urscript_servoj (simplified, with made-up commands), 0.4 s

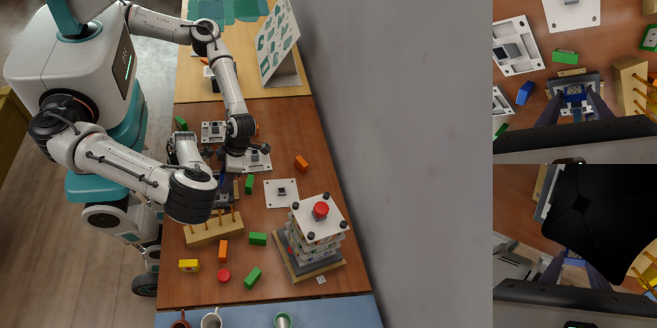R joints 89 34 -127 131 -102 65 -103, 212 -165 39, -23 -8 -97, 34 -94 0, 51. L joints 83 -13 -110 63 -73 75 72, 362 -120 62, -25 0 -97, -1 -100 0, 59. Torso joints 386. Base. Camera 391 -721 931, 5 61 -79, 100 -9 -1
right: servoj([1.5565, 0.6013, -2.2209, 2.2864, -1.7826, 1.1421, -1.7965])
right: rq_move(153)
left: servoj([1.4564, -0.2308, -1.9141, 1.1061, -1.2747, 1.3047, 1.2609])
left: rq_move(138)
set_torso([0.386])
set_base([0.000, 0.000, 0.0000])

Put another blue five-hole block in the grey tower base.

right: rq_move(163)
left: servoj([1.4851, -0.2209, -1.8971, 1.1323, -1.2624, 1.3208, 1.2746])
left: rq_move(125)
set_base([0.000, 0.000, 0.0005])
